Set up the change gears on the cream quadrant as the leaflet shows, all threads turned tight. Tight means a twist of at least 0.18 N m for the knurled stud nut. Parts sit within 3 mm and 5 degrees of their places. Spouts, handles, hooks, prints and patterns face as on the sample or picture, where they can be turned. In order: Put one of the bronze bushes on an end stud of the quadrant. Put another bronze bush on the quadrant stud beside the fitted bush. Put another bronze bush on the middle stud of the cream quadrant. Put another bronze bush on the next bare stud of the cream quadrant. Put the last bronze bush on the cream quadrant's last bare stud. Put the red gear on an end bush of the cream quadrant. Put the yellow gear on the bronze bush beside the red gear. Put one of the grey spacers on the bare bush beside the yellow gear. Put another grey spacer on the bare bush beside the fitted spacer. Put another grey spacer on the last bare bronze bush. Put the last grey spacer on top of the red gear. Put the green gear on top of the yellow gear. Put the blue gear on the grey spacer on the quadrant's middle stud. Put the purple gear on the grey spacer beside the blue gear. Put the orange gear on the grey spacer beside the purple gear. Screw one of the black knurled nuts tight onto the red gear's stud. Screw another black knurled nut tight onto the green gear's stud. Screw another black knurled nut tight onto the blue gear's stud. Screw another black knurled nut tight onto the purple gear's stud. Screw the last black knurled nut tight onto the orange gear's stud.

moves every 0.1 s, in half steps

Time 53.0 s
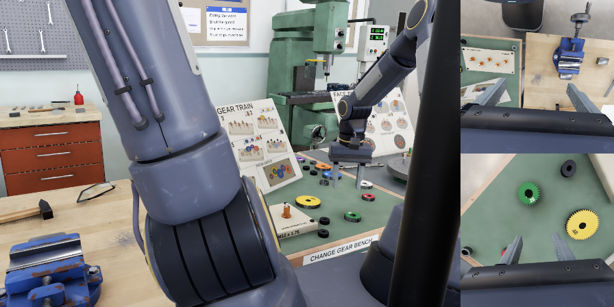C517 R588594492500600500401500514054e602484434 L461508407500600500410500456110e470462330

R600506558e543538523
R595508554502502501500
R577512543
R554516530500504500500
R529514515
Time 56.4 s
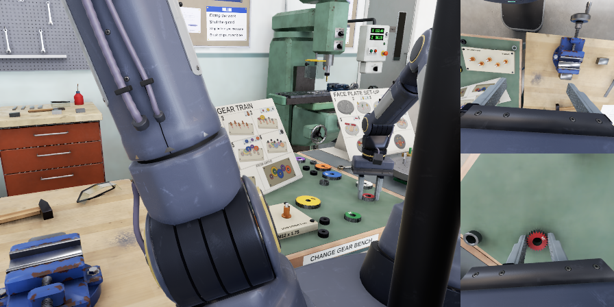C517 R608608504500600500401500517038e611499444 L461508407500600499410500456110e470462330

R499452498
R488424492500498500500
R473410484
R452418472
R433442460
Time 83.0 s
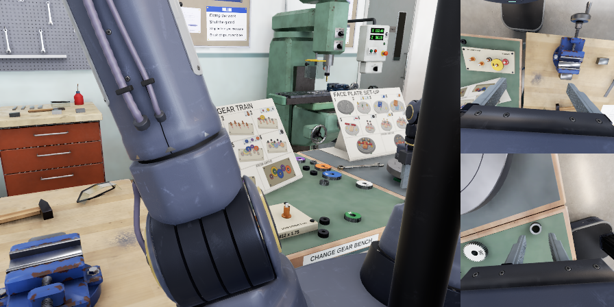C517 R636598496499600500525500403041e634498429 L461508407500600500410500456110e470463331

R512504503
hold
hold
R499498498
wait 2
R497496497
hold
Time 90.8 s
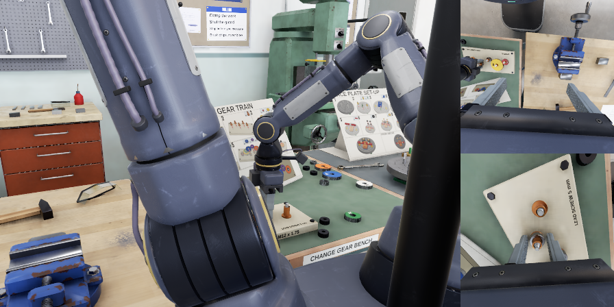C517 R525602463500600500520500402034e581493443 L461508407500600500410500456110e470462330

R502486499
R502468499
R506448495
R510436488
R521430477
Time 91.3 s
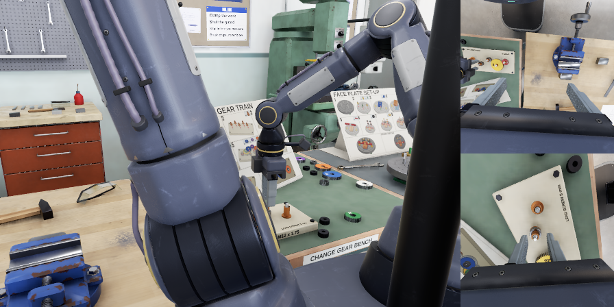C517 R527591461500600500520500402034e585487439 L461508407500600499410500456110e470462330

R536432462
R541444458
R533460466
R520478481
R509490492
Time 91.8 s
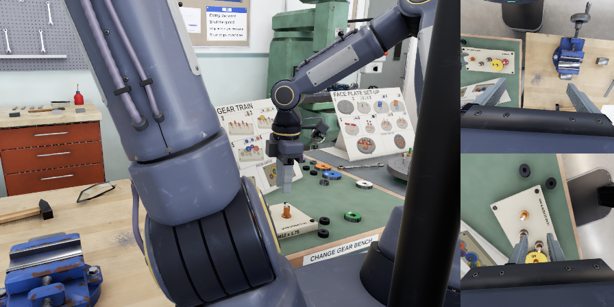C517 R534580454500600500520500402034e594478429 L461508407500600500410500456110e470462331

hold
hold
hold
B500498503
B501491510
B502481521
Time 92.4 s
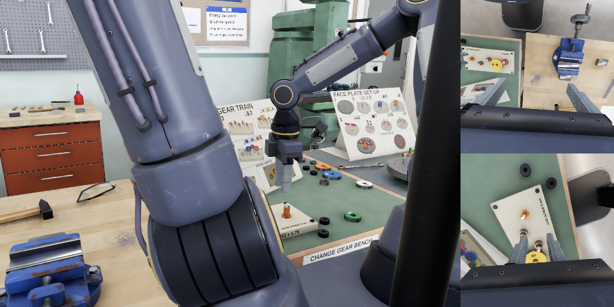C517 R534580454500600500522500402034e594478430 L461508406501600500411500454110e471462330

B504471532
R504500501 B506462542
B507454551
B508446559
B510441566
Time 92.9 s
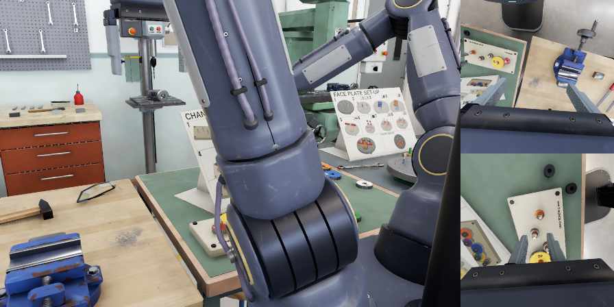C517 R532580464500600500539500408034e596478449 L469508404501600500421500439110e491462331

B511436572
B512432577
B512429579
B512431578
B512433575
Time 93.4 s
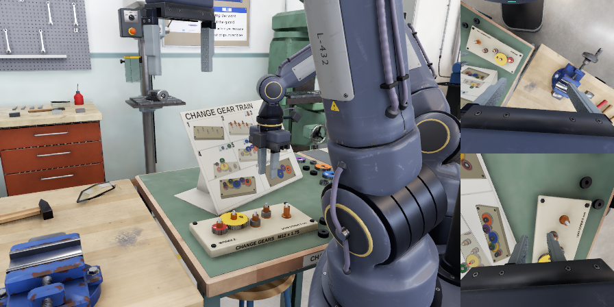C517 R526580478500600500563500422034e591478480 L482508403500600500441500419110e522462338

B512434575
B511438569
B509444562
B508450556
B506460545
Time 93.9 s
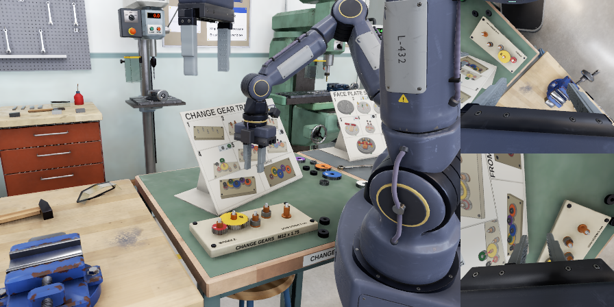C517 R517580489500600500579500439034e580478507 L493508406500600500461500408110e547462352

B505467537
B503478525
B501488514
hold
hold
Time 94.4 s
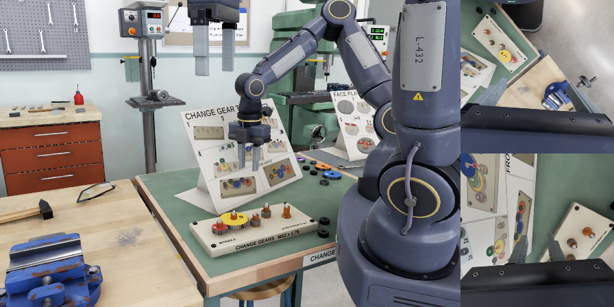C517 R515580491500600500583500444034e575478515 L495508406501600500467500405110e555462358

hold
hold
hold
hold
hold
Re500506508
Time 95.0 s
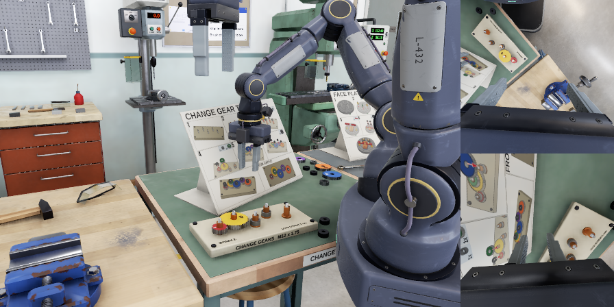C517 R515580491500600500583500444034e575478515 L495508406501600500467500406110e555462358

Re500520527
Re500532544
Re499538548
Re498544549
R502500499e498548549
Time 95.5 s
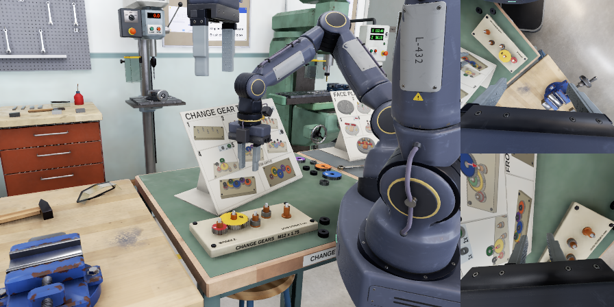C517 R515580491500600500583500444034e575485524 L495508406501600500467500406110e555462358

Re496556551
Re494560548
Re493564546
Re491572545
Re488578540
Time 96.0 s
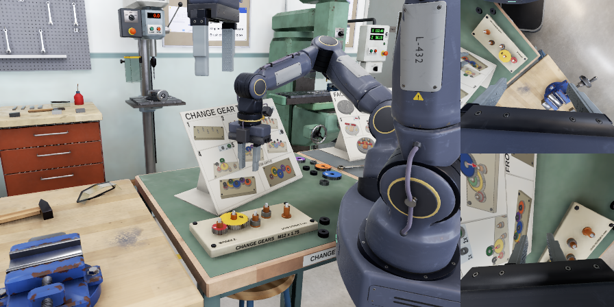C517 R515580491500600500583500444034e574501537 L495508406501600500467500406110e555462358

Re488582536
Re487584532
hold
hold
hold
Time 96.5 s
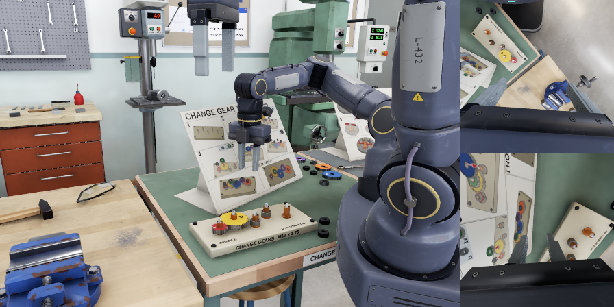C517 R515580491500600500583500444034e572516543 L495508406501600500467500406110e555463358

Re496508501
hold
R502498499501504498500
R506494500505518497500
R508490500507530496500
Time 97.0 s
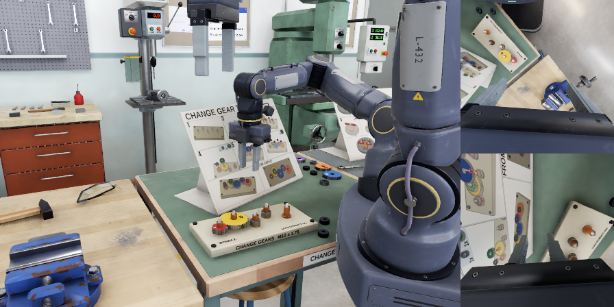C517 R515580491502600502578500437034e572516543 L495508406501600500467500406110e555462358

R511488499508534494500
R513488499508534494500
R515486500506532493500e495486490
R516482501506532493507e500486494
R518476501504532493500e502482492
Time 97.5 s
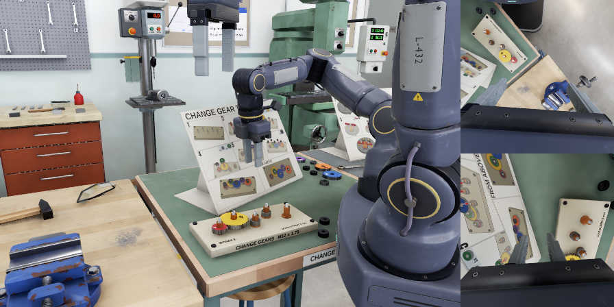C517 R519576491509599506555500417034e571510540 L495508406501600500467500406110e555463358

R520474504504532493500e505478491
R522472504505532491500e506480493
R522472504505532491500
R520470504503532490500
R519470506503532490500
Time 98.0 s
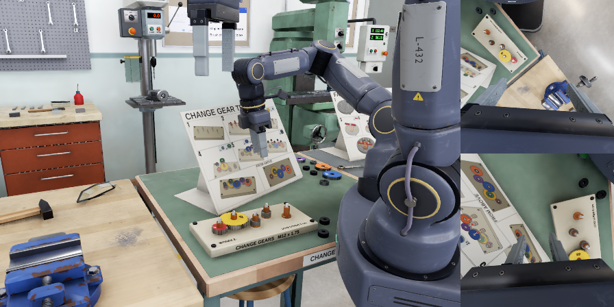C517 R523569492519598505528500404041e573504538 L495508406501600500467500406110e555462358

R519470507502532492500
R516468509502532492500
R514468510501532490500e511488497
R514470510501532490500e511490499
R513470512500532492500e513488499
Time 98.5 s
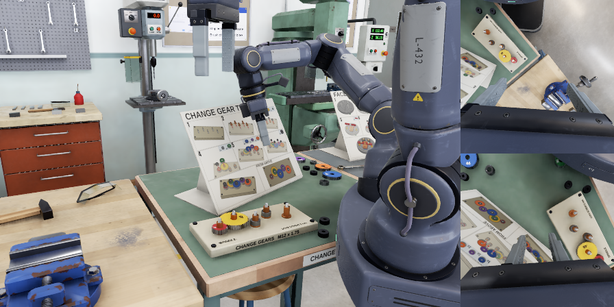C517 R527561495527596500499500400041e576499537 L495508406501600500467500406110e555463358

R511468513500532492500e513486498
R509470513498532491500e514486496
R508468515499534489500e516474488
R508470517498534491500e517468484
R506470516498532491500
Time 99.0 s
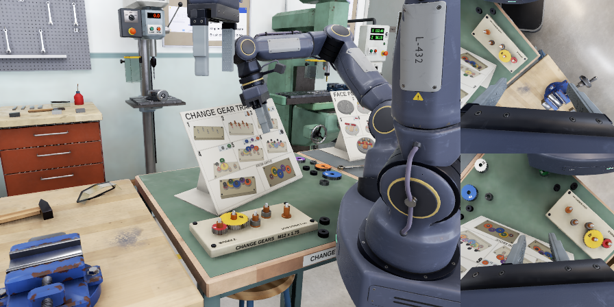C517 R529553499534594489469500405041e581493535 L495508406501600500467500406110e555462358

R503472520496532491500
R503472520496532491500
R500474521496532493500
R500474521496532493500
R498476522496532493500
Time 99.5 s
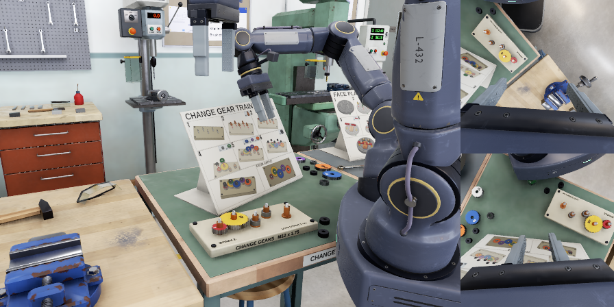C517 R529546505536590475443500418041e584491534 L495508406501600500467500406110e555462358

R497476524496532493500
R497478524493532494500
R495480524493532494500e508508509
R495480526493532494500
R492480527493532494500
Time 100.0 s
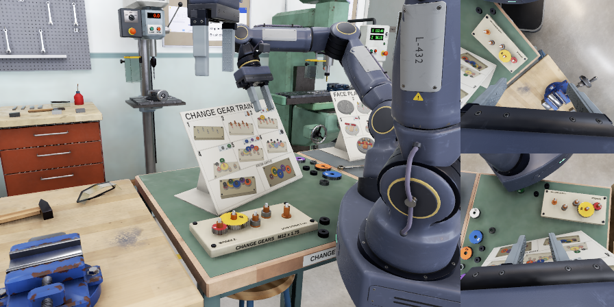C517 R527541512531586460421500438041e587491535 L495508406501600500467500406110e555462358

R492482527493532494500
R493484525493532496500
R492486527493532496500
R490486526493534496500
R488486526491532495500
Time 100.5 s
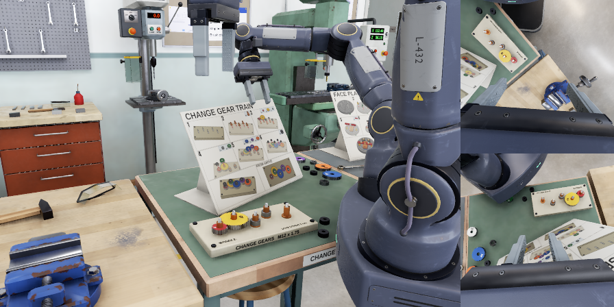C517 R524537519521582446406501465041e589492536 L495508406501600500467500406110e555462358

R488486528490532497500
R488488528492532498500e509512511
R490490528492532500500
R488490528492534500500
R488490528492532500500
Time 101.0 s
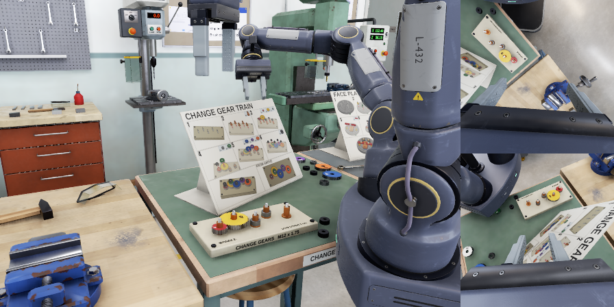C517 R520534527504577436400500494041e592494539 L495508406501600500467500406110e555462358

R486490527492532500500
R485494529489532501500
R487494530491534502500
R487494530491534502500
R486492527491532502500
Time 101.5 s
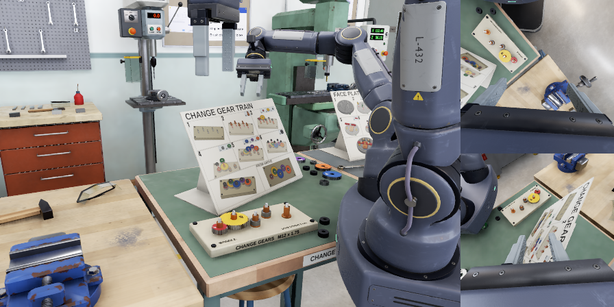C517 R516533535484571431403500523041e595494540 L495508406501600500467500406110e555462358

R485494529491532504500
R485496529493532504500
R485496529493534504500e523504507
R485496529493534504500
R485496529493532504500
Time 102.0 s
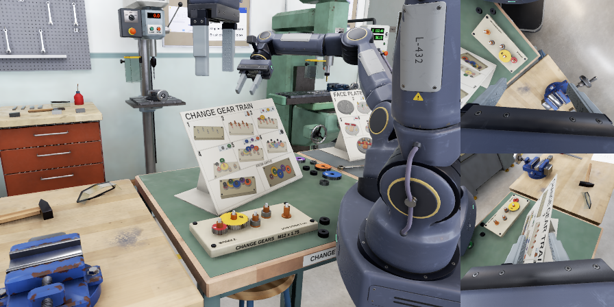C517 R512532544461565434414500551041e601495541 L495508406501600500467500406110e555463358

R485496529492532506500
R483498529492532506500
R485498529494532507500
R485500529494534507500
R485500529494534507500
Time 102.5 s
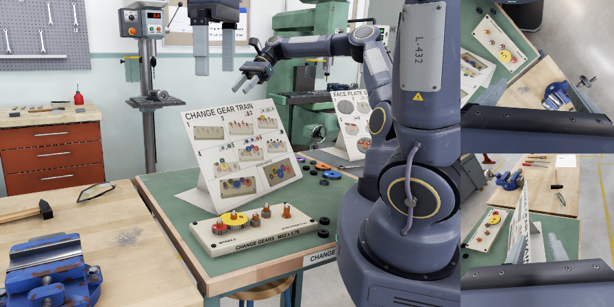C517 R508532551442559443430500572041e607493540 L495508406501600500467500406110e555463358

R485502529494534507500
R485502529496532507500
R485504531495532509500
R482506534495532509500e518502501
R476510541498528508500e505514510
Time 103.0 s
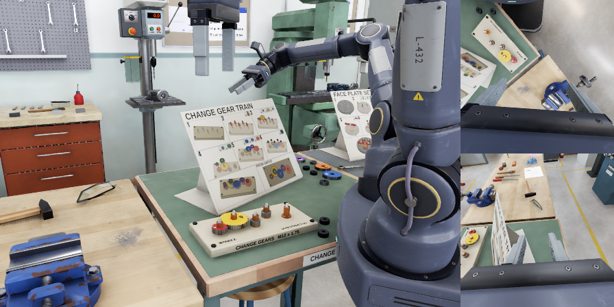C517 R503534561423551462457501590041e612492539 L495508406501600500467500406110e555462358

R468520553499516504500
R459534563
R456550564
R459562555
R464572539
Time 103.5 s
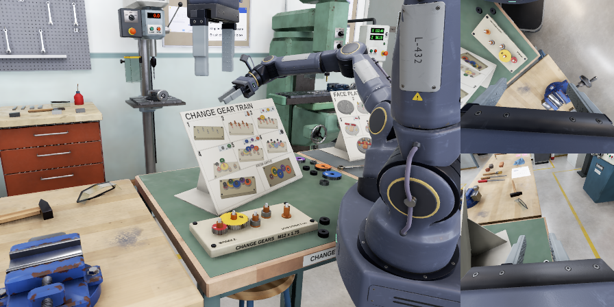C517 R492546577421550466461501592041e601506547 L495508406501600500467500406110e555463358

R467582528
R472590517
R479594507
R482594497
R485592494e486560513
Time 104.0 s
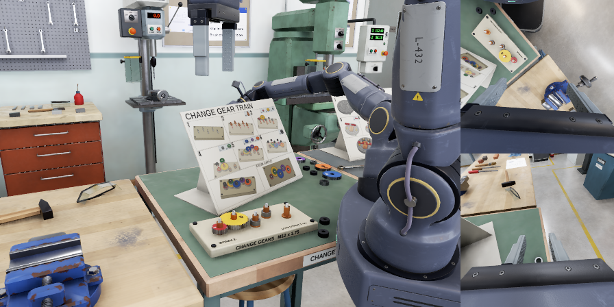C517 R486571580421550466461501592041e592521552 L495508406501600500467500406110e555463358

R487594488
R491592487
R494586484
R496572486
R499552489
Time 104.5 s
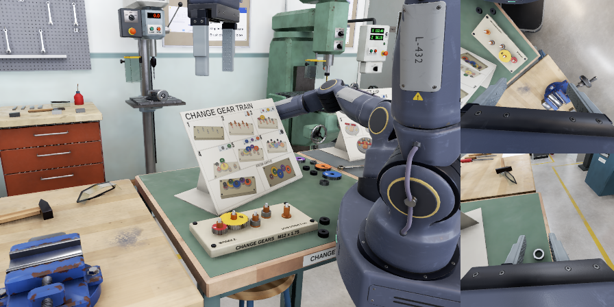C517 R483593577420550466461501592041e590535554 L495508406501600500467500406110e555462358

R500534494
R501516496
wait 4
R501496496
hold
R501496496
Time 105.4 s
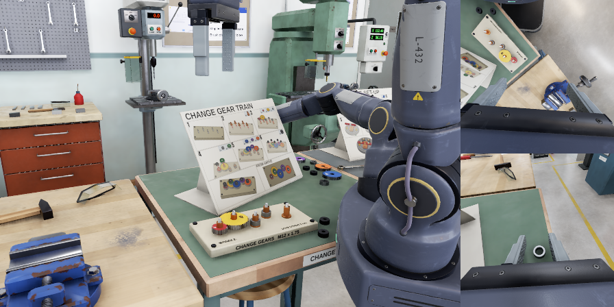C517 R483597576420550466461501592041e589538554 L495508406501600500467500406110e555462358

hold
hold
R502510499
R504524501502500501500
R502536501
R501536498500500500488
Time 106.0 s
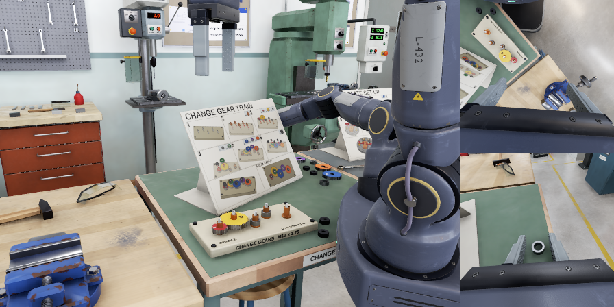C517 R483601577420550466461500592041e589541554 L495508406501600500467500406110e555462358

R501530496
R503522497
R502510499
hold
hold
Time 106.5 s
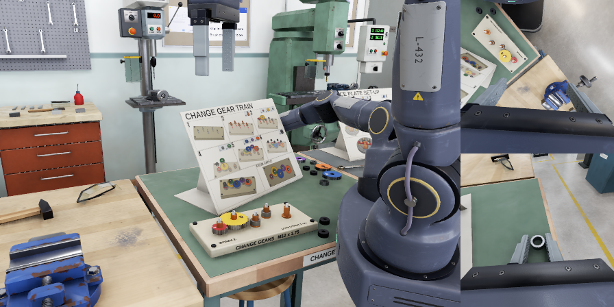C517 R483606577420550466461500592029e588545553 L495508406501600500467500406110e555462358

R501498498500500500471
hold
hold
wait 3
R502476499
R502450501
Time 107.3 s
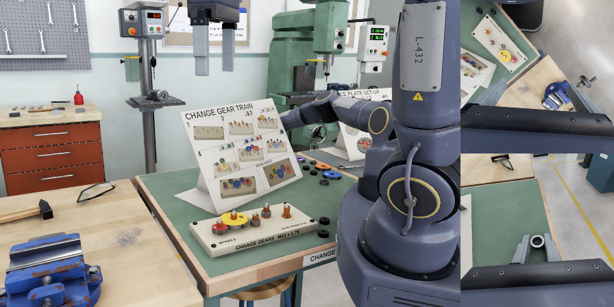C517 R483605577420550466461500592025e588544553 L495508406501600500467500406110e555462358

R506418508e513458504
R511400513e514448502
R515390515500496500500
R514388510500492500500
R513384504502488501500
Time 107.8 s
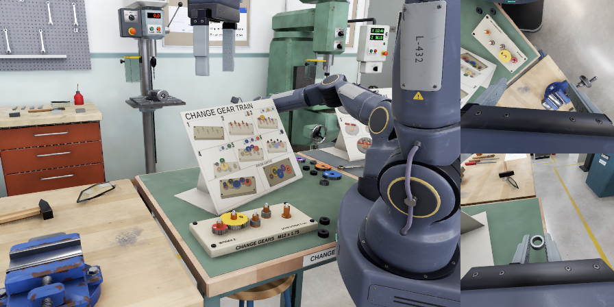C517 R486580580421550464459500591025e590530553 L495508406501600500467500406110e555462358

R515388492499486502500
R514388479499486502500
R512392464500486500500
R509396448500486500500
R508406438500486500500e513450485
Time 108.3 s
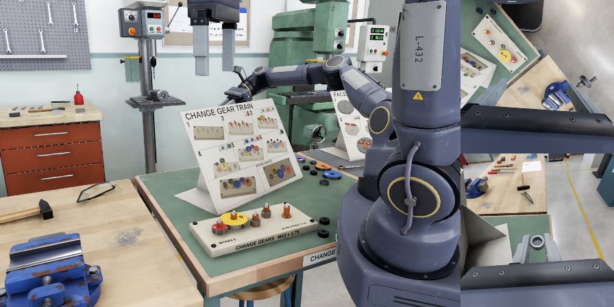C517 R489555575426550456449500586025e591514550 L495508406501600500467500406110e555462358

R507412427500486500500
R507418419500486500500
R507426412499486502500
R506436406499484502500
R508444400500484500500
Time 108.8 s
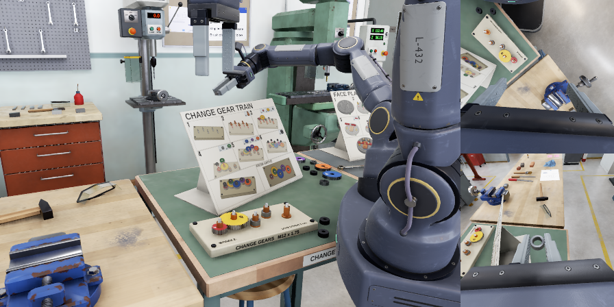C517 R490532553432550446437499578025e597500544 L495508406501600500467500406110e555463358

R510452393500486500500
R515464392500486500500e523462478
R517476390500486500500
R520494389498486499500
R523510390498486499500
